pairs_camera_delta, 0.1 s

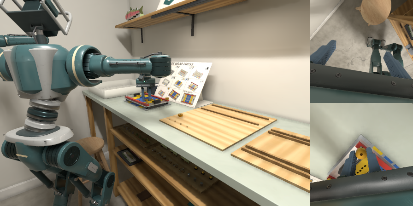R -50 -27 1025, 3 96 28, -100 3 1, 24. L -758 -232 1230, 3 96 28, 96 5 -29, 110. Base. Camera 327, -3 -96 -28

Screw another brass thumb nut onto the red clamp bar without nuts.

R: position x=+1 y=+5 z=+1 rotation rx=+0.0 ry=+0.1 rz=+0.0 grip=-10 | base forward=+0 left=+0 turn_left=+0.0
